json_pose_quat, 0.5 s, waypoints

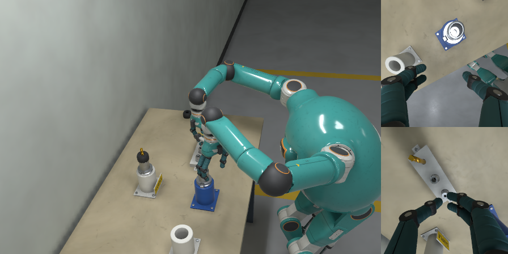R 505 -170 126, 0 -1 -100, -66 75 -1, 7, tips 0 -12 145, 12 12 146, -12 12 146. L 477 149 239, 1 2 -100, -80 -60 -2, 70, tips 0 44 146, 12 -43 147, -12 -43 147. Base. Camera 554 1118 1163, -1 -80 -60, -100 6 -7
{"right": {"position": [0.505, -0.170, 0.126], "rotation": [0.001, -0.355, 0.935, -0.004], "gripper": 0.007, "thumb": [0.000, -0.012, 0.145], "index": [0.012, 0.012, 0.146], "middle": [-0.012, 0.012, 0.146]}, "left": {"position": [0.477, 0.149, 0.239], "rotation": [0.010, -0.894, 0.448, -0.002], "gripper": 0.070, "thumb": [0.000, 0.044, 0.146], "index": [0.012, -0.043, 0.147], "middle": [-0.012, -0.043, 0.147]}, "base": [0.000, 0.000, 0.000]}

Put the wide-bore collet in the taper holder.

{"right": {"position": [0.506, -0.172, 0.125], "rotation": [0.000, -0.354, 0.935, -0.003], "gripper": 0.001, "thumb": [0.000, -0.010, 0.145], "index": [0.012, 0.010, 0.147], "middle": [-0.012, 0.011, 0.147]}, "left": {"position": [0.478, 0.148, 0.239], "rotation": [0.012, -0.894, 0.448, 0.002], "gripper": 0.071, "thumb": [0.000, 0.044, 0.145]}}
